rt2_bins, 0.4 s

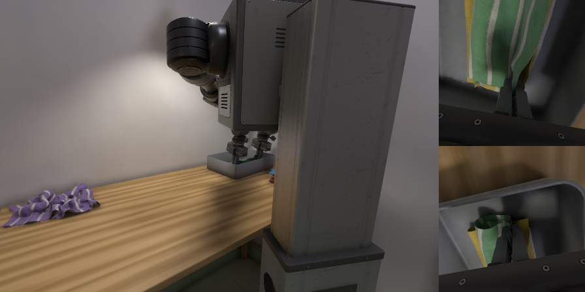R 712 -188 46, 15 9 -99, -85 -50 -17, 4. L 603 -9 47, 15 8 -99, -84 -51 -17, 4. Base. Camera -476 294 391, 96 -19 -21, -20 -98 2

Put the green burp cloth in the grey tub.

0 127 128 128 128 128 128 234 127 128 128 128 128 128 212 128 128 128
